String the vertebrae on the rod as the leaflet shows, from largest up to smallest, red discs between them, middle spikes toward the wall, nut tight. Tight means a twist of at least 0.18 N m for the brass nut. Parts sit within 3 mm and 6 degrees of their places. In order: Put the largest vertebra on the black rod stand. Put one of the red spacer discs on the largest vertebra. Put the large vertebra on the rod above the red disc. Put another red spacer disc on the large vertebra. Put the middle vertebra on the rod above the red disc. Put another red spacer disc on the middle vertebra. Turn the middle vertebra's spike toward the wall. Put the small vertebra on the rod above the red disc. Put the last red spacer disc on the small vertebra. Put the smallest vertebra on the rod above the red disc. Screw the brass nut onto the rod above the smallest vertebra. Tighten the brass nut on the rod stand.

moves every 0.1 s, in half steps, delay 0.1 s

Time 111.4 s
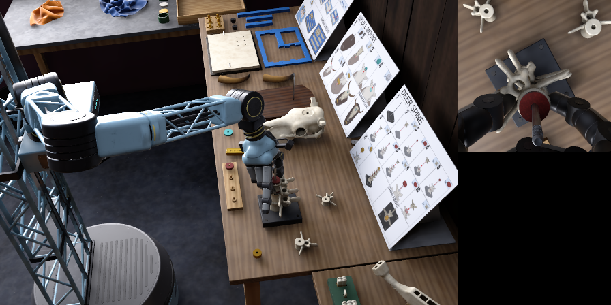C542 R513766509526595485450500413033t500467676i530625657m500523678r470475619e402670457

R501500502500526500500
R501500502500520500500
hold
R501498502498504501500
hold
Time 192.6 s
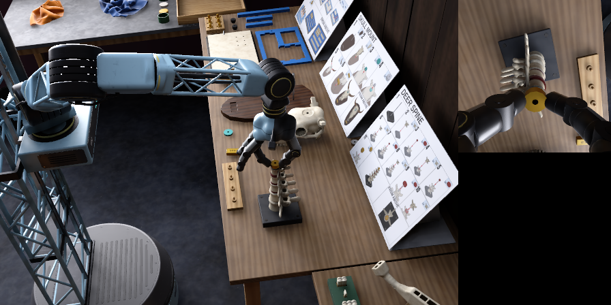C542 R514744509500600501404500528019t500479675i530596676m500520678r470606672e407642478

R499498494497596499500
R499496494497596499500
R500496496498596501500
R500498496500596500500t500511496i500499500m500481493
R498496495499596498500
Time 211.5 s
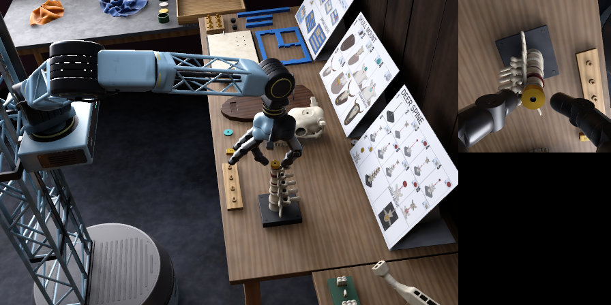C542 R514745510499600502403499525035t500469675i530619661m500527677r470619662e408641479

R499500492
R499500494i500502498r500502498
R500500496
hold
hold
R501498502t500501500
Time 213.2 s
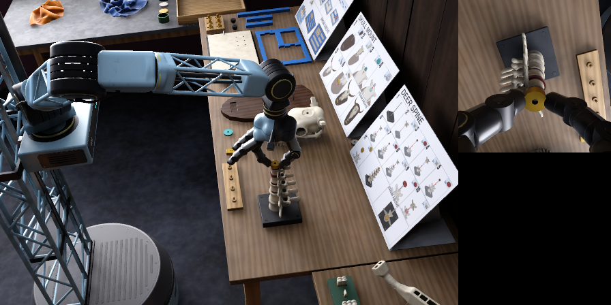C542 R514745509499600502403499525018t500479675i530620661m500520677r470620661e408641479

Ri500492506r500492506
Ri500492505r500492506
Ri500492505m500464481r500492505
Ri500492505r500492505
R499498503i500492505r500492505
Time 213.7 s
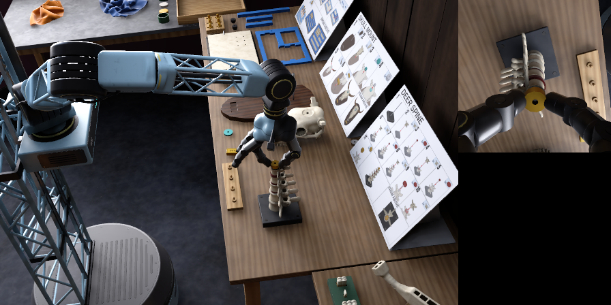C542 R514745509499600502403499524017t500479675i530608669m500520677r470608669e408641479

R499496503i500492504r500492505
Ri500492504r500494503
Ri500493504r500497501
hold
Rr500497501
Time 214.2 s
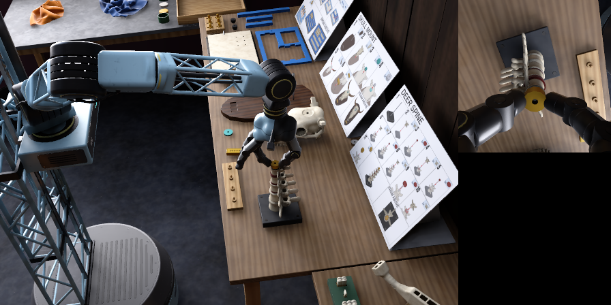C542 R514745509499600502403499525017t500479675i530597675m500519677r470599674e408641479

R498498501500504500500
R498498501500508500500r500495502
R499496503500510500500
R499496503499512498500
R498498501499510498500
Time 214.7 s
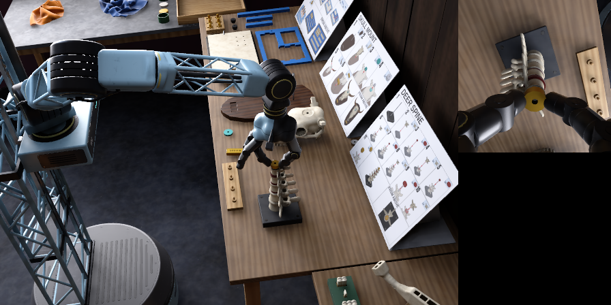C542 R514745509499600502404498530017t500479675i530595676m500519677r470595676e408641479

R498496501500506500500
hold
hold
R499498503500498500500t500519492m500472487
R499498503500496500500t500507498m500490497
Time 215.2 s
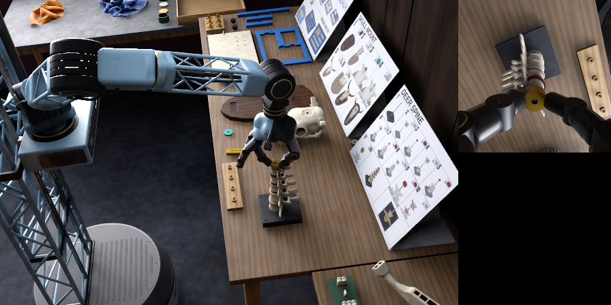C542 R514745509499600502405499532017t500479675i530595676m500519677r470594676e408640480

Rt500499500m500500501
R498498501500498500500m500501500
R500498500t500500499
Rt500500499m500501499
Rt500498499m500502499
Rt500493500i500510495m500507500r500510495
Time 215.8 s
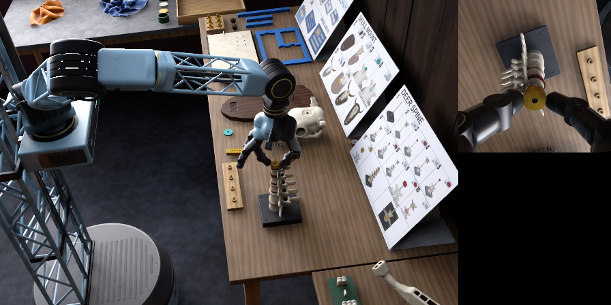C542 R514745509499600502405499530022t500476676i530595676m500522678r470594676e408640480

Rt500488500i500517491m500510500r500519489
Rt500490500i500522486r500520489
Rt500494500i500519487r500519487
Rr500512491
R498490501t500499500i500508493m500502500r500509493
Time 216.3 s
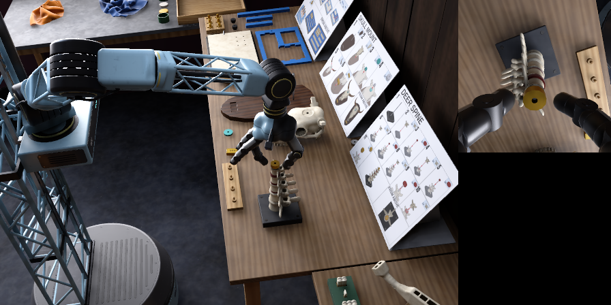C542 R514745509499600502405499530043t500465675i530618662m500532678r470617663e408640480

R498474501i500504496
R499458503496482500500i500503497
R497450503489452500500r500501499
R496450506485430500500
R492458506483422501500
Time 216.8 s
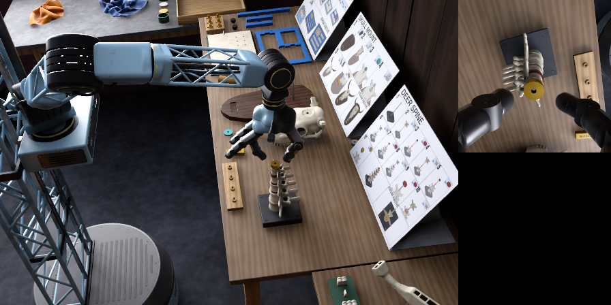C542 R514737509499600498401499515045t500465675i530624657m500533678r470624657e406637481

R489464505481422497500
R487468506482422495500
R483468505483424492500e457482486
R480472504485424491500
R476474504486422489500
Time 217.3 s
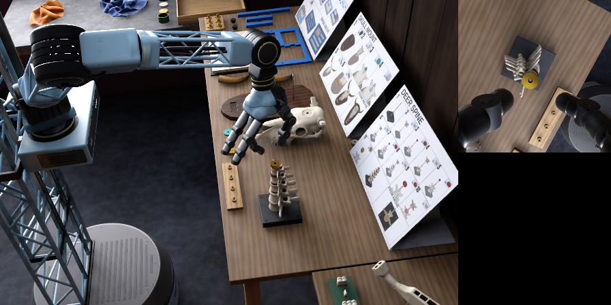C542 R511727510511598484419500442045t500465675i530624657m500533678r470625657e397632479

R472474506490422487500
R466474506493428488500
R463478505494436487500
R469484505498454490500
R484492503500478496500
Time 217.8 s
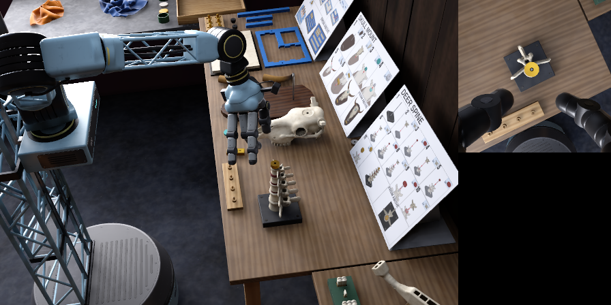C542 R504721512530595488465499406045t500465675i530624657m500533678r470625657e381631471

R498500501502494499500
hold
hold
hold
hold
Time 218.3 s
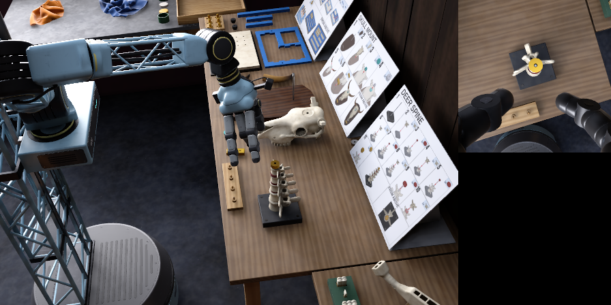C542 R502720512534594491475500403045t500465675i530624657m500533678r470625657e377632468

R502502499
hold
hold
hold
hold
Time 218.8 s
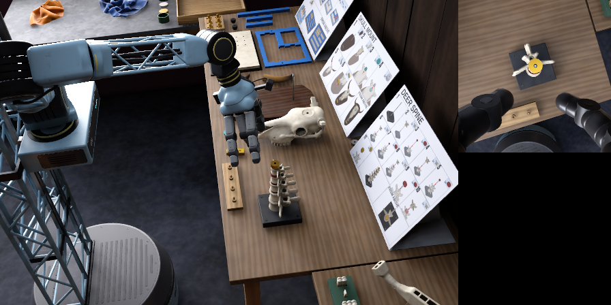C542 R503720512534594491475500403045t500465675i530624657m500533678r470625657e377632468

hold
hold
hold
hold
hold
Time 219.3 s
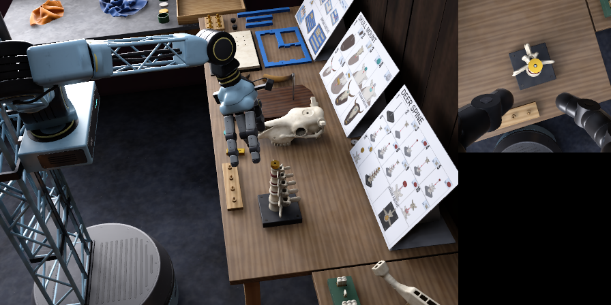C542 R503720512534594491475500403045t500465675i530624657m500533678r470625657e377632468

hold
